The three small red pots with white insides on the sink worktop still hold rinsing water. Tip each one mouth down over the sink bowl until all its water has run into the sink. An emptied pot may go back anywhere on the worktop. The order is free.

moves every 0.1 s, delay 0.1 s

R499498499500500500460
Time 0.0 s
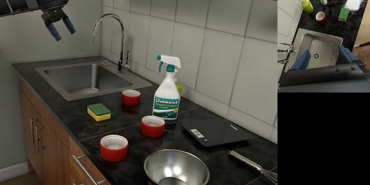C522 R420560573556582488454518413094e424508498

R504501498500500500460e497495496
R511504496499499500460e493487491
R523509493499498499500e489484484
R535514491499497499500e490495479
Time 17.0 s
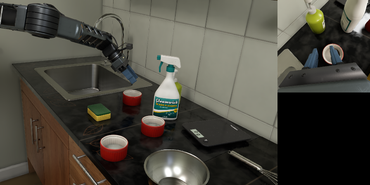C522 R503600550567573489484500401041e421530483

R496491449500517500500e488491481
R496501442500517500500
R495503441500517500500
R495504441500518500500
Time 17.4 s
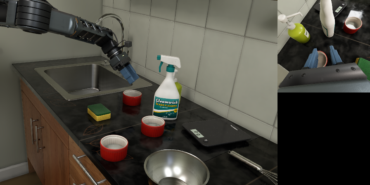C522 R502596529563573474462500408041e416525475

R495504442499518500500
R495504443499517500500e489503485
R494504443500517499500e488500485
R494503443500517499500e488501486
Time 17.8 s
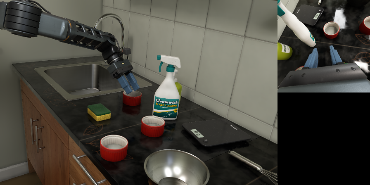C522 R501599505554573459439500421041e411527467

R494504444500517500500
R494503443500517500500
R494503443500518500500
R494504443500518500500
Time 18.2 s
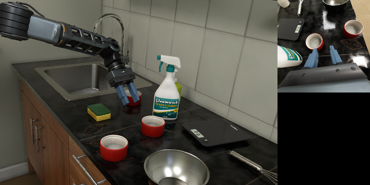C522 R500601480542573446421500438041e406528461

R494504444500517500500
R493504443499517500500e495505495
R494503446499517500500e498505498
R494503450500517499500e502508501
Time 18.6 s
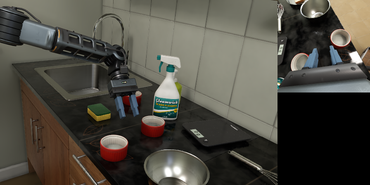C522 R498603456527573437408500460041e404531458

R494504457500516499500e504510503
R495501468500513500500e503507504
R496499479500509500500e504505504
R498498490500505500500e504501504
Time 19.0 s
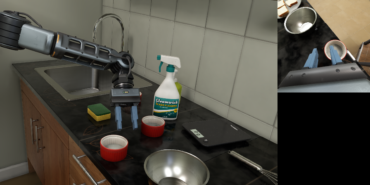C522 R497605440513573433402500481041e405535459

R498499497
hold
hold
R500504498
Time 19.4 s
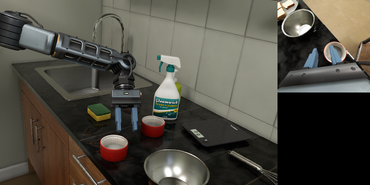C522 R496605438511573432401500484041e405535460

R500512495
R500520493
R499525492
R499523494
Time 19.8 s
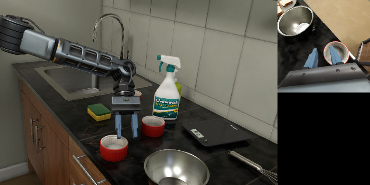C522 R497612436511573432401500484041e406539461

R499519496
R500512498
R499507498
R499502499
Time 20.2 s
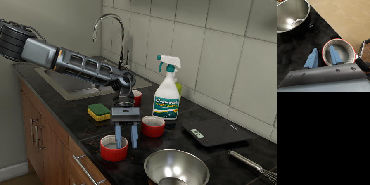C522 R497620435511573432401500483041e407545463

hold
hold
R499498499500500499460
hold
